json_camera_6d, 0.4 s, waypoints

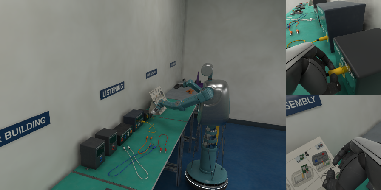R 402 -83 2708, -84 54 3, -14 -26 96, 7, tips 18 31 106, 18 63 108, 6 44 74. L 65 252 2342, -54 74 39, 33 -25 91, 1, tips 15 -35 106, 18 -58 108, 7 -45 63. Base. Camera 1710, 1 -97 -26
{"right": {"position": [0.402, -0.083, 2.708], "rotation": [-0.526, -0.798, -0.293, -0.138, -0.260, 0.956], "gripper": 0.007, "thumb": [0.018, 0.031, 0.106], "index": [0.018, 0.063, 0.108], "middle": [0.006, 0.044, 0.074]}, "left": {"position": [0.065, 0.252, 2.342], "rotation": [-0.773, -0.625, 0.107, 0.326, -0.246, 0.913], "gripper": 0.001, "thumb": [0.015, -0.035, 0.106], "index": [0.018, -0.058, 0.108], "middle": [0.007, -0.045, 0.063]}, "base": [0.000, 0.000, 0.000]}

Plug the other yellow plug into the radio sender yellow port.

{"right": {"position": [0.400, -0.081, 2.709], "rotation": [-0.529, -0.797, -0.292, -0.138, -0.258, 0.956], "gripper": 0.008, "thumb": [0.018, 0.031, 0.107], "index": [0.018, 0.063, 0.108], "middle": [0.005, 0.044, 0.074]}, "left": {"position": [0.054, 0.250, 2.346], "rotation": [-0.768, -0.631, 0.110, 0.334, -0.248, 0.909], "gripper": 0.000, "thumb": [0.020, -0.057, 0.092], "index": [0.023, -0.036, 0.093], "middle": [0.007, -0.045, 0.063]}, "base": [0.000, 0.000, 0.000]}
